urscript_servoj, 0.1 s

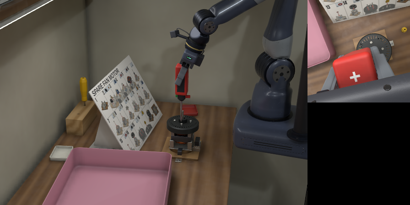R joints -30 1 117 -12 42 29, 367 142 299, 36 5 -93, 14 -99 0, 42. Torso joints 572. Base. Camera -75 1651 912, 31 -86 -41, -94 -34 0
servoj([-0.5213, 0.0262, 2.0371, -0.2023, 0.7401, 0.5113])
rq_move(158)
set_torso([0.572])
set_base([0.000, 0.000, 0.0000])

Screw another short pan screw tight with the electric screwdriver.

servoj([-0.5212, 0.0443, 2.0563, -0.2079, 0.7048, 0.5198])
rq_move(181)
